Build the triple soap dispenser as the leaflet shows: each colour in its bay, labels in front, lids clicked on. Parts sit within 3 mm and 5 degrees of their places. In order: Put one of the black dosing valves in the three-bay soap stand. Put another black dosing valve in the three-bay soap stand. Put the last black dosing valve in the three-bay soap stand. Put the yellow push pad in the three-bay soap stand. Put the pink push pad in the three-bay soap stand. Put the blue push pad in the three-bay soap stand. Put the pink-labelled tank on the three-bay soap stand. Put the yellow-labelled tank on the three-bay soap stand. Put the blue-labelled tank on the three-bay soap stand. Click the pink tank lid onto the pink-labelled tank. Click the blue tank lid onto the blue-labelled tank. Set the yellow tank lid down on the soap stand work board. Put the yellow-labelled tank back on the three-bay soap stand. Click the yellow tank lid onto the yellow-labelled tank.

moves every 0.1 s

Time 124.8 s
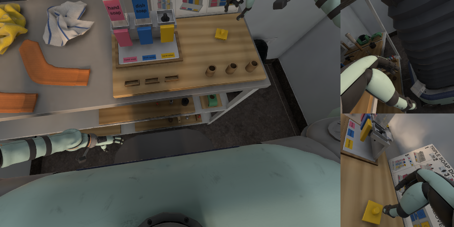C573 R554587375489599508418487556025t513513605i513566605m505536562e612555297 L428684262515594470412499453070t513502604i520419605m505420605e371580241 E492566

R499451485497510497500 L504508505
R499450485497510496500 L501501502501499500500
R499451486497510497500 L500499500
R499451486496510497500
R499453486496510497500
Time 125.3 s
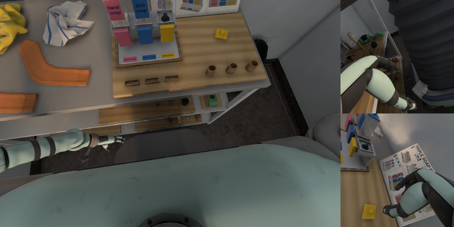C573 R554560368497600503431496572025t513513605i513566605m505536562e615537295 L428685263516595472413500451070t513502604i520419605m505420605e373583240 E492566

R499457488497509498500
R499467491498507498500
R499477493498504498500
R500487495499502499500
hold
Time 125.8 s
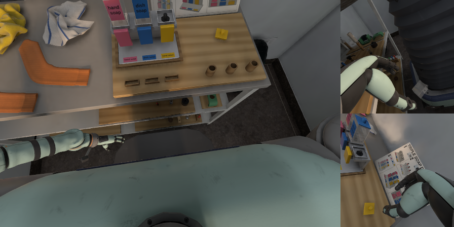C573 R553548364500600500438500578025t513513605i513566605m505536562e614529295 L428685263516595472413500451070t513502604i520419605m505420605e373583240 E492566

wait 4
R499499499
hold
hold
hold
R500500499 L500500499
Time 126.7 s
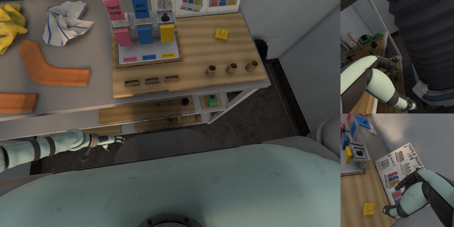C573 R553548364500600500438500578025t513513605i513566605m505536562e614529295 L428685263516595472413500451070t513502604i520419605m505420605e373583240 E492566

R500505500e499506502 L500505499e501508496
R500512500e500513504 L501511499e500517490
R500518500499500500500e501520504 L500516498e499523489
R500521501e501523504 L500520499499500500500e500527489
R500525501e502524503 L500525499e503531489
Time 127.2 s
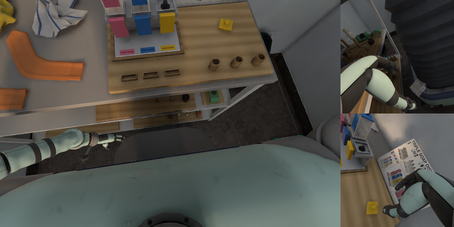C575 R554549361500600499438501578025t513513605i513566605m505536562e615527292 L429686258516594470413500452070t513502604i520419605m505420605e374584231 E492566

R500524499e502524503 L500524498e502529492
R500521498e502523503 L500522499e500526495
R500520499e502523504 L500520499e499524497
R500520499e501522504 L500520499e499523498
R501518499e501521504 L500518499e498521499
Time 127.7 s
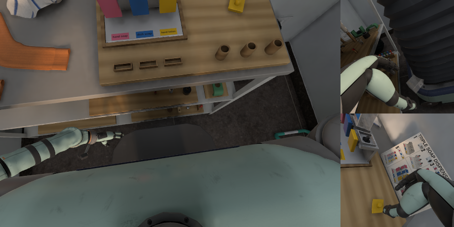C578 R555548353500600499438501578025t513513605i513566605m505536562e618526286 L430685250516594470413500451070t513502604i520419605m505420605e375584220 E492566

R500518499e501521504 L501518499e498522499
R500519499e501521504 L500519499e499523499
R500517499499500500500e501521504 L500518499e498522500
R501517499e501521504 L500518500e497521500
R500520499e501523504 L500520500e498523500
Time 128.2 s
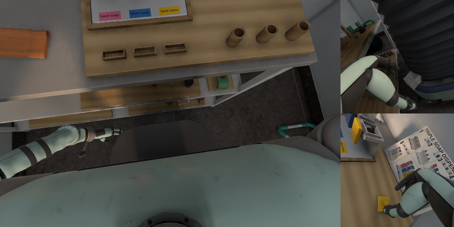C582 R556545346501600498438502578025t513513605i513566605m505536562e620524280 L431681243516594470413500452070t513502604i520419605m505420605e375583213 E492566

R500518499e501522503 L500519500e498522501
R501516498e501521503 L500517500e497521501
R500517498e501522502 L500519499e498522500
R500517498501500500500e501522502 L500519500e498522500
R500514498e501521502 L500515501e497519501
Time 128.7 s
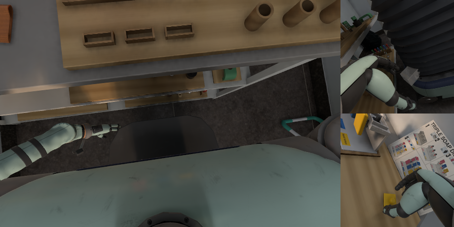C587 R557539337501600499438501579025t513513605i513566605m505536562e622519271 L432676234516594470412500452070t513502604i520419605m505420605e375578204 E492566

R501509497e500520503 L500511501501500500500e495515501
R501503497e500514503 L500505501e496510499
R501499497e500507502 L500500501501500500500
R500497497501500501500e500503502
R500499498e500502502
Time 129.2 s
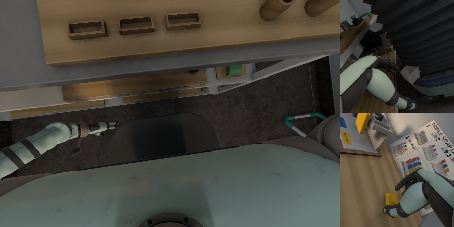C588 R558533331500600500438499579025t513513605i513566605m505536562e623515266 L433670230516595472412500452070t513502604i520419605m505420605e374574199 E492566

Re499502504
hold
L502501500
L505505501499498499500
L509509503498496499500
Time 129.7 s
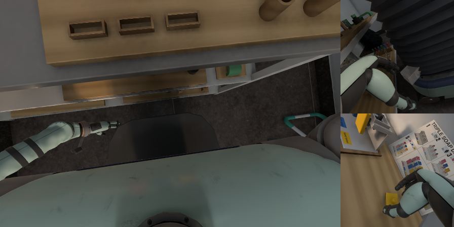C588 R558533331500600500438500579025t513513605i513566605m505536562e623516266 L434672231517594471413500450070t513502604i520419605m505420605e375575199 E492566

L513513505497494498500
L517517507496493497500
L521520509496492497500
L524522509496491497500
L526523508495490496500
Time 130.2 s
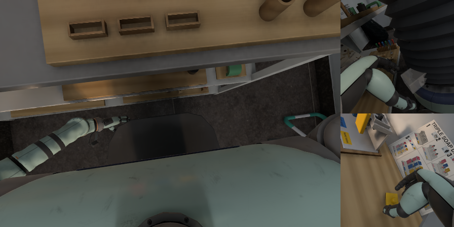C588 R558533331500600500438500579025t513513605i513566605m505536562e623516266 L446683235528590467422501438070t513502604i520419605m505420605e383588201 E492566

L526522506495490497500
L523519505496492498500
L520515504497494498500
L516511502498495499500
L510507501499497499500
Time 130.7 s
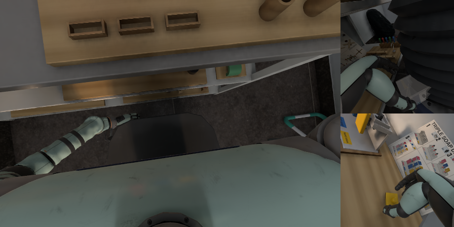C588 R558533331500600500438500579025t513513605i513566605m505536562e623516266 L457692238536586465430500428070t513502604i520419605m505420605e394599202 E492566

L504503500
hold
L500499499
hold
L501501499
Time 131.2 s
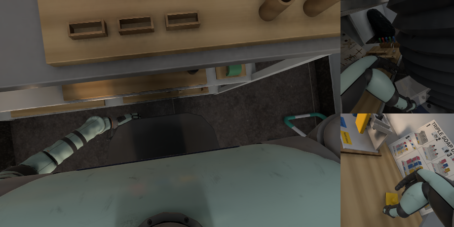C588 R558533331500600500438500579025t513513605i513566605m505536562e623516266 L458693238536586465431500428070t513502604i520419605m505420605e396600202 E492566

L502508497
L503513496501500501500
L503516496
L502516497
L501514498
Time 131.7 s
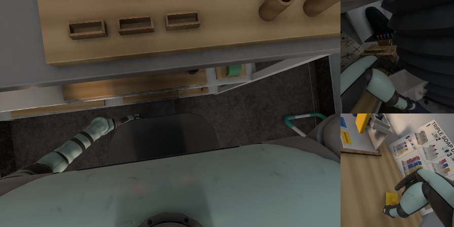C588 R558533331500600500438500579025t513513605i513566605m505536562e623516266 L459700237536587466431500428070t513502604i520419605m505420605e403604202 E492566

L500512499
L500508500
L501504499
hold
hold
hold
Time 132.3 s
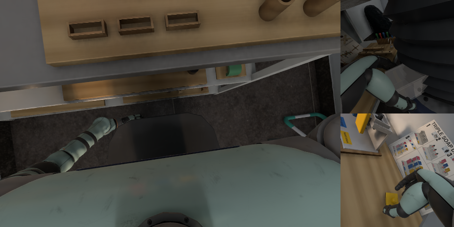C588 R558533331500600500438500579025t513513605i513566605m505536562e623516266 L459705236536587466431500428070t513502604i520419605m505420605e407606202 E492566

Lt500495500i500505500m500504500
Lt500494500m500505500
Lt500494500i500505500m500505500
Lt500494500i500505500m500505500
Lt500494500i500505500m500505500
Lt500494500i500505500m500505500
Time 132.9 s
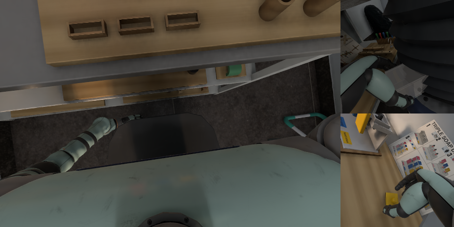C588 R558533331500600500438500579025t513513605i513566605m505536562e623516266 L459705236536587466431500428054t513494604i520427605m505427605e407606202 E492566

Lt500495500i500505500m500505500
Lt500495500i500505500m500505500
Lt500497500i500501500m500501500
Lt500486499i499505500m500505499
Lt501475496i499510499m500510498
Lt502471494i499513499m500513497
Lt502473494i499514498
Lt502472494i499516498m500515497
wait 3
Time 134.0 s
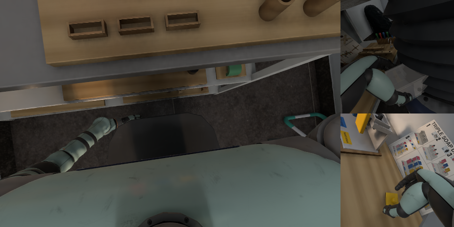C588 R558534331500600500438500579025t513513605i513566605m505536562e623516266 L459705236536587466431500428046t513489605i520431605m506430605e407606202 E492566

L499497500
L498495502
L495495505
L492495507
L494496505
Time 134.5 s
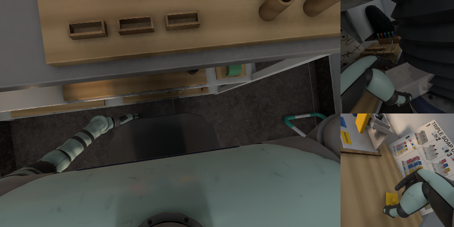C588 R558534331500600500438500579025t513513605i513566605m505536562e623516266 L457703239535587466431500428046t513489605i520431605m506430605e405605203 E492566

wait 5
L500499500t503472493i499515498
hold
hold
L495498505
L490497511
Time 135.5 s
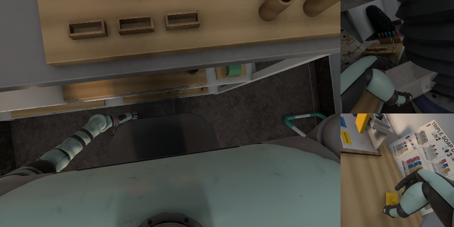C588 R558533331500600500438500579025t513513605i513566605m505536562e623516266 L455703240536587466431500428046t513489605i520431605m506430605e404605204 E492566

L483495514
L477493513
L470489507
L465485500e479486498
L465482493501501500500e477483493
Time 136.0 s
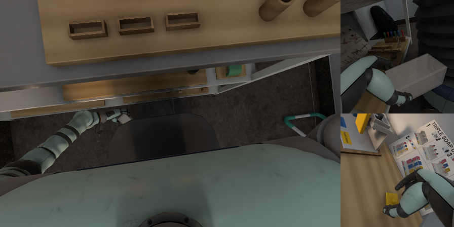C588 R558534331500600500438500579025t513513605i513566605m505536562e623516266 L442698244535587466431500428046t513489604i520431605m506430605e397601205 E492566

L467479488502503501500
L471475487503505502500
L475471485504508503500
L478469485505509503500
L482467485505509503500
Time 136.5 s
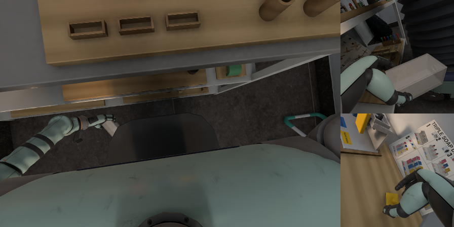C588 R558533331500600500438500579025t513513605i513566605m505536562e623516266 L426683237526591469422501437046t513489604i520431605m506430605e384587197 E492566

L485469486504508503500
L488472488503507503500
L492478490503506502500
L495483493502504501500
L497490496501502500500
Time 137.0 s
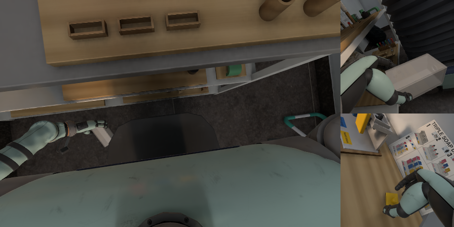C588 R558533331500600500438500579025t513513605i513566605m505536562e623516266 L420671231518594471416500446046t513489604i520431605m506430605e376573193 E492566

hold
Lt504472493m499514496
hold
R501498499
R501494498e499499503 L500495500e500497501
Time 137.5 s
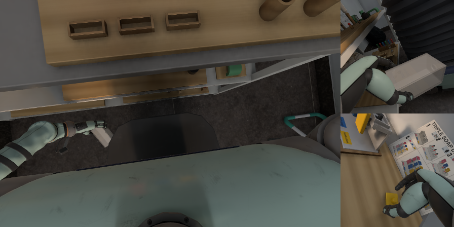C588 R558533331500600500438500579025t513513605i513566605m505536562e623516266 L420671231519594471416500446046t515489605i520431605m505431605e376573193 E492566

R501487497e500494502 L500489501501500500500e503494497
R501481496501500500500e500488502 L500483501e506490493
R501477496e499484502 L500479500e507487492
R500474497e498483504 L500475500t500472493m499513497e506483492
R500472499e497482505 L500472500500500501500e504480493
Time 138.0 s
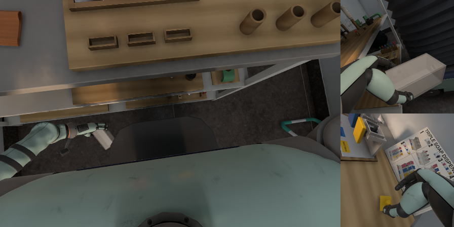C585 R557535338500600501438499578025t513513605i513566605m505536562e622522274 L419673240518594472416501446046t515490604i520431605m505431605e377579196 E492566

R500475500e497481502 L500475500e505482494
R500479499e498481500 L500479500e506484496
R500480499501500500500e498481499 L500479499e506484497
R501479499e498480499 L501478499e506483496
R501477499e497479500 L500477499e505482496
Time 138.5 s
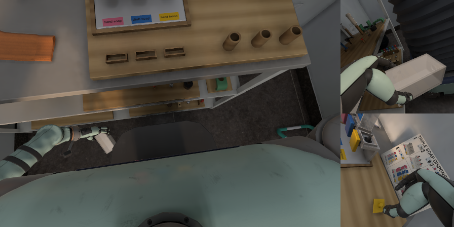C581 R556539347500600501438499578025t513513605i513566605m505536562e619526282 L418678249518594472416500446046t514490604i520431605m505431605e379585202 E492566

R500477500e496479500 L500477500e504482497
R500480500e497480500 L500479499e505484497
R500481499e497481500 L500480499e505484497
R500480499500500500500e497481500 L500480499e505484498
R500479499e496480500 L501479499e504483498
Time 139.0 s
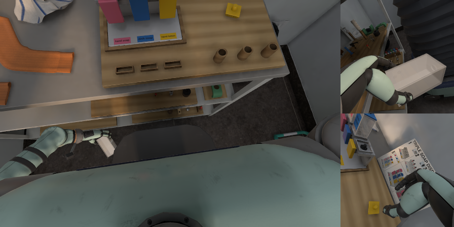C577 R555542354500600501438499578025t513513605i513566605m505536562e617528288 L416681256518594472416500446046t514490604i520431605m505431605e380589207 E492566

R500481500e497480499 L500480499e505484498
R500481500e497481499 L500480499e505484498
R500480500500500500500e497481500 L501479499t500472493e505483498
R500482500e497480499 L500480498e506484498
R500485500e498481498 L500483498499500500500e508486499
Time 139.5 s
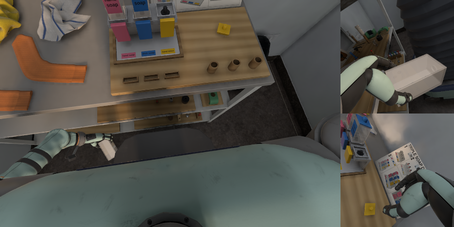C573 R553546363500600501438499578025t513513605i513566605m505536562e614532295 L415684263518594472416500446046t513490604i520431605m505431605e382594213 E492566

R500490500500500500500e498487499 L501489498e507492500
Le504498500
R500500500
hold
R500497499500500500500
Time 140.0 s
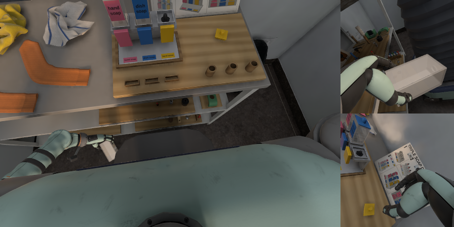C573 R553549365500600500437500578025t513513605i513566605m505536562e614532296 L415686264518594471416500446046t512490604i520431605m505431605e384596214 E492566

hold
E500498
E496483
E489457
E482430
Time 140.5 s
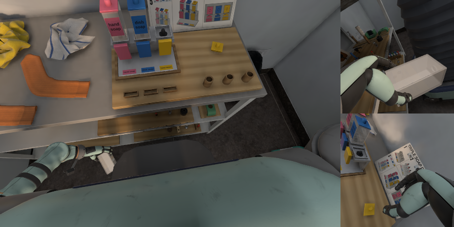C567 R550550364500600500436500577025t513513605i513566605m505536562e612533297 L415687260519594472417500444046t512490604i520431605m505431605e384597209 E490560

E478418
E481428
E488454
hold
hold
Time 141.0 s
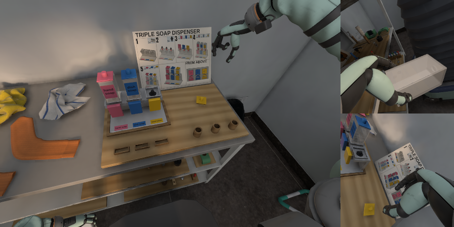C550 R541554362500600500431500572025t513513605i513566605m505536562e608537300 L413691249521594473421500438046t512490604i520431605m505431605e386601196 E486543

hold
hold
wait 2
L500491497501501499500
L500483494503502498500
L501474492504502497500
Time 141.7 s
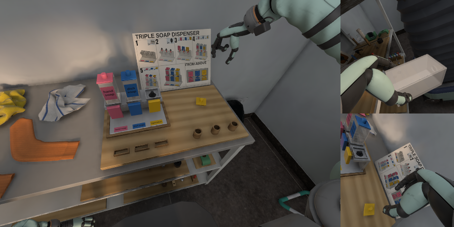C549 R541554362500600500431500572025t513513605i513566605m505536562e608537300 L413688248522594475420502440046t512490604i520431605m505431605e385599194 E486543

L501467490505503496500
L501459489507504495500
L501452488508504494500
L501449489508504494500
L502449492508504494500t503471493m500513498
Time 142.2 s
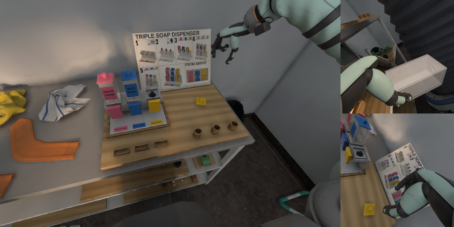C549 R541554362500600500431500572025t513513605i513566605m505536562e608537300 L414665243528595486417516446046t512490604i520431605m505431605e379584182 E486543

L501449497508505493500
L501450501508506494500
L502453505508510498500
L503456509508514501500
L503458514507515503500
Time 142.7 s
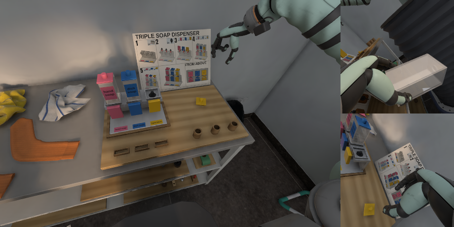C549 R541554362500600500431500572025t513513605i513566605m505536562e608537300 L415639245531595495411527464046t512489604i520431605m505430605e374568180 E486543

L503459517507516504500
L504459520507516504500
L504460523507515504500e486480528
L505462525507515504500
L507463526507515504500
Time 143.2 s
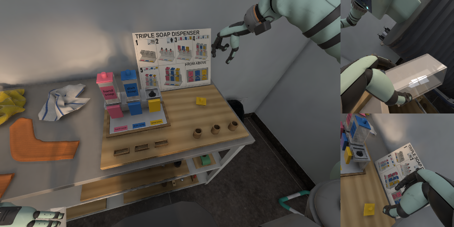C549 R541554362500600500431500572025t513513605i513566605m505536562e608537300 L416618257521598500402521495046t512489604i520431605m505430605e367556193 E486543

L509463528507515504500
L510464529508515503500
L512466529509513502500
L514467530511511501500
L516468531514507499500
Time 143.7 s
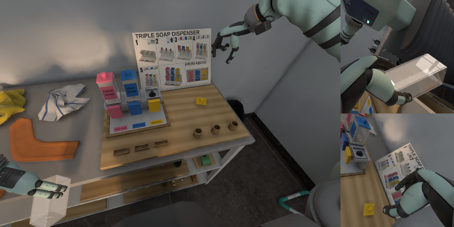C549 R541554362500600500431500572025t513513605i513566605m505536562e608537299 L422599274516598511404513524046t513489604i520431605m505430605e363556212 E486543

L519469531517503496500
L522471530518501495500
L524472529518501495500t504472493i498515498m500514497
L527475530517502495500
L529478530517502495500
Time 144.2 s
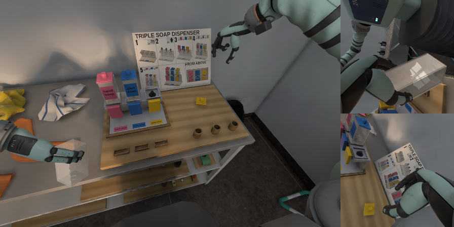C549 R541553362500600500431500572025t513513605i513566605m505536562e608537299 L435584292524589539406511532046t514489604i520431605m506431605e364564226 E486543

L531481529518501494500
L533484528518501494500
L535487527518501495500
L536490526518502495500
L539494525514503495500
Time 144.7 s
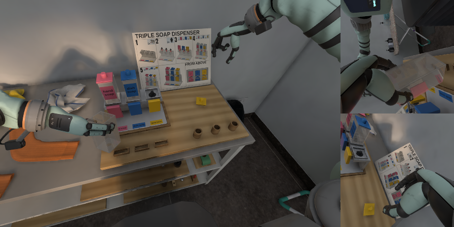C549 R541553361500600500431500572025t513513605i513566605m505536562e608537299 L453576308533570564408508539046t515489604i520431605m506431605e372575245 E486543

L541498526509505497500t500472493
L543501525506506498500
L544505523505506498500
L544509521505507498500
L544512520505507498500
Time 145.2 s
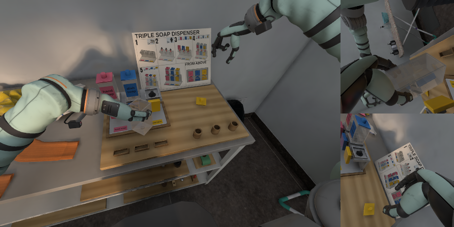C550 R541554361500600500431500572025t513513605i513566605m505536562e608537299 L477578322543561567414506551046t514489604i520431605m506431605e389583265 E486543

L543515519504507498500e541518522
L542519519504506498500
L541522518504506498500
L539524516504506498500
L535523514504504499500
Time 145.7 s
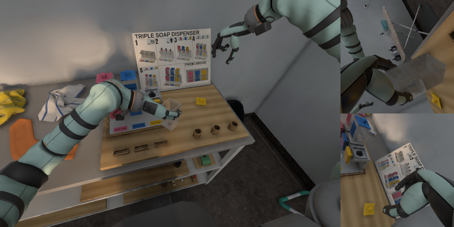C549 R541554361500600500431500572025t513513605i513566605m505536562e608537299 L501589333554555564422504562046t514489604i520431605m506431605e411591275 E486543

L529521512504502499500
L522517509503502499500
L516513506502501500500
L508507503
hold
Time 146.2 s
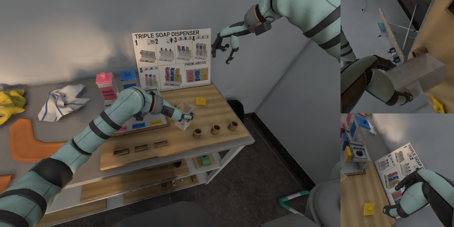C549 R541554361500600500431500572025t513513605i513566605m505536562e607537299 L513598338557552564424502565046t514489604i520431605m506431605e422593278 E486543

hold
Lt500472493i499515498
hold
hold
hold
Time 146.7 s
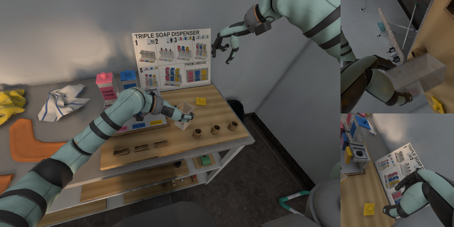C549 R541554361500600500431500572025t513513605i513566605m505536562e608537299 L513598338556552564424502565046t513489604i520431605m506431605e422594277 E486543

L499498498
hold
hold
L499503498502501500500
L499507497
L499509497
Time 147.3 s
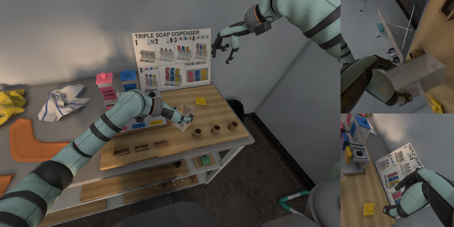C549 R541554361500600500431500572025t513513605i513566605m505536562e608537299 L512600338557551565425500566046t513489604i520431605m506431605e422595276 E486543

L499509498501500500500
L499506499
L499504499
hold
L500500498
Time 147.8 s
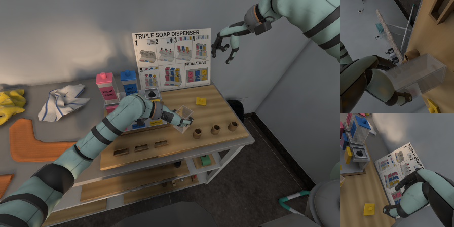C549 R541554361500600500431500572025t513513605i513566605m505536562e608537299 L512603338557550565425500566046t513489604i520431605m506431606e423597275 E486543

hold
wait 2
Rt500495500i500505500 Lt501485498i500507499m500507499
Rt500490500i500510500 L499499499t499500500i500501500m500501500
Lt500501500i500499500m500499500
Lt500501500i500498500m500498500
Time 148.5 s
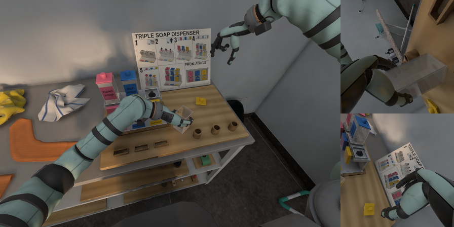C549 R541554361500600500431500572037t512506605i513574605m505536562e608537299 L512604338557550565425500566049t512492604i520430605m506430606e423597275 E486543

Lt500501500i500497500m500498500
Lt500502500i500497500m500497500
Lt500509500i500492500m500492500
Li500492500
Lt500506500i500495500m500495500
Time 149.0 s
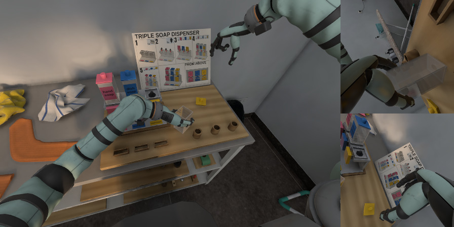C549 R541554361500600500431500572040t512503605i513576605m505536562e608537299 L512604338557550565425500566063t513498604i520422605m506422606e423597275 E486543

Li500499500
Li500501500
hold
L499498498
L498497497
L496494495
L493489492
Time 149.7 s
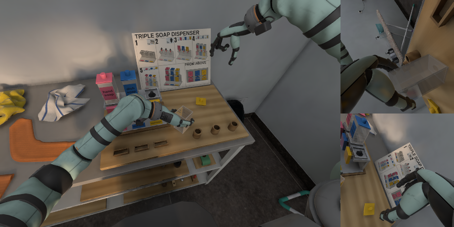C549 R541554361500600500431500572040t512503605i513576605m505536562e608537299 L511602336557550565425500566067t512501604i520421605m506421606e422597274 E486543

L489480487
L484469482
R498499497500498499500 L480470482499498500500
R496502496500495499500 L479482486496495502500
R493507494500490500500 L474490489493491505500
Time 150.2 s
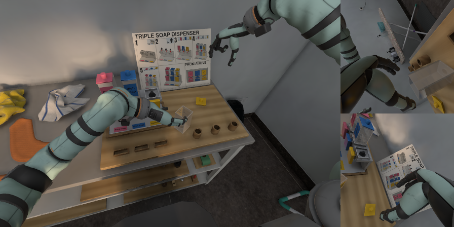C549 R540555361500600500427500568040t512503605i513576605m505536562e608537299 L502591329551554567421500561067t512501604i520421605m506421606e411593274 E486543

R490511491500484500500 L466491489491487506500e472488494
R488514489500480500500 L459490487488483507500e468484491
R485516487500476500500 L454489486486481507500
R484518486500474500500 L451488485485481506500
R484519487500474500500 L450489486485480505500
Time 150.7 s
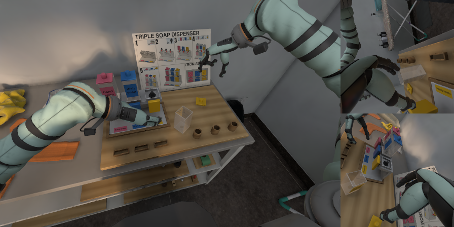C549 R533565355500600500405500531040t512503605i513576605m505536562e606545302 L477587322522574563405501531067t512501604i520421605m506421606e392583269 E486543

R484519487500474500500 L450489486484480505500
R485519487499475500500 L450488486483480504500
R485518486499475500500 L450488487483480502500e470471477
R484518486500474500500 L450489486483480500500
R484518487500474500500 L450489486484480499500
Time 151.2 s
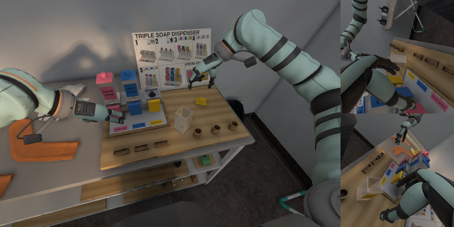C549 R525576348500600500402500482040t512503605i513576605m505536562e599554308 L449582314498591541400501493067t512501604i520421605m506421606e374566256 E486543

R485518486500474500500 L449488487484480499500
R485519486500474500500 L449489487483480497500
R485519487500475500500 L449489487484480496500
R485518487500476500500 L450489487485481495500
R486516488500477500500 L453490488486482494500
